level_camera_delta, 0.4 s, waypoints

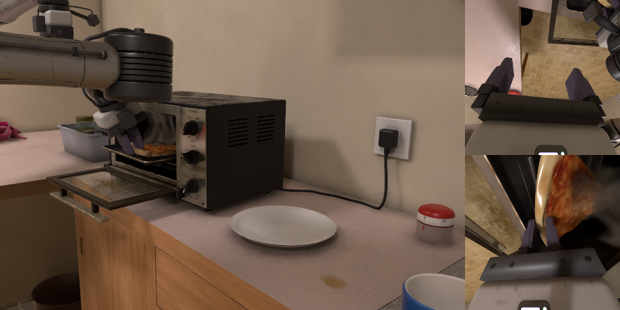R -231 191 975, 30 92 24, 72 -39 57, 15. L -423 -10 1055, 0 100 0, 61 0 -79, 94. Camera 314, 0 21 98, 100 -1 0

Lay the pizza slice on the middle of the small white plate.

R470493475513495484496 L500500500
